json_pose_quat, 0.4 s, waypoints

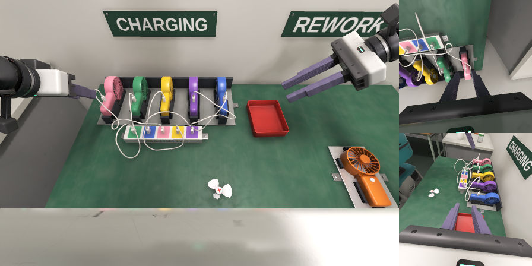R 481 -244 198, 1 75 -66, 100 0 0, 38. L 494 335 172, 59 0 -80, 0 100 0, 38. Base. Head 0 58. Camera 139 0 530, 53 0 -85, 0 -100 0
{"right": {"position": [0.481, -0.244, 0.198], "rotation": [0.288, -0.646, -0.644, -0.292], "gripper": 0.038}, "left": {"position": [0.494, 0.335, 0.172], "rotation": [0.313, 0.003, 0.950, 0.001], "gripper": 0.038}, "base": [0.000, 0.000, 0.000], "head": [0.001, 1.013]}

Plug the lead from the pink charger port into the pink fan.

{"right": {"rotation": [0.288, -0.648, -0.644, -0.288]}, "left": {"position": [0.485, 0.335, 0.231], "rotation": [0.262, 0.003, 0.965, 0.001]}, "base": [0.001, 0.000, 0.001], "head": [0.003, 1.012]}
